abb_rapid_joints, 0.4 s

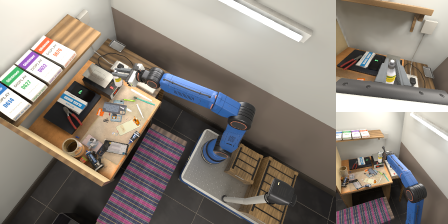R joints -6 8 87 3 20 -3, 1128 27 284, 89 12 -44, 13 -99 -1, 23. Camera 657 494 1383, 7 -35 -93, -86 -49 12
MoveAbsJ [-6.2,8.3,87.3,3.3,20.5,-3.2], vmax, fine, tool0;
g_MoveTo 22.6;

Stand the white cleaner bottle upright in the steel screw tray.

MoveAbsJ [-0.3,13.1,81.2,0.9,21.5,-1.0], vmax, fine, tool0;
g_MoveTo 17.4;
